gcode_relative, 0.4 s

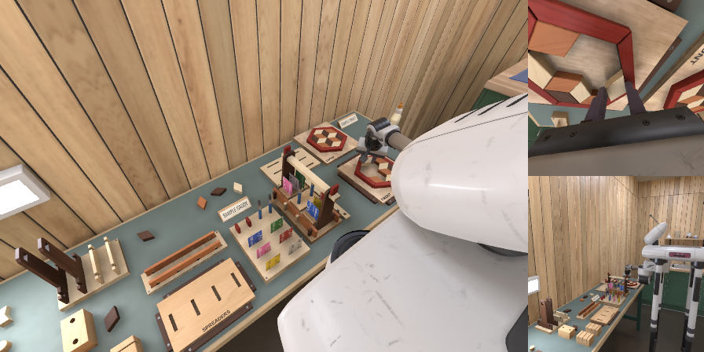R 606 -572 55, 17 -29 -94, 87 50 0, 33. Base. Camera 185 235 809, 58 -38 -72, -57 -82 -4

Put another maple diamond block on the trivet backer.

G91 G1 X-0.6 Y-0.5 Z-2.8 A-0.2 B-0.4 C0.0 S47.8
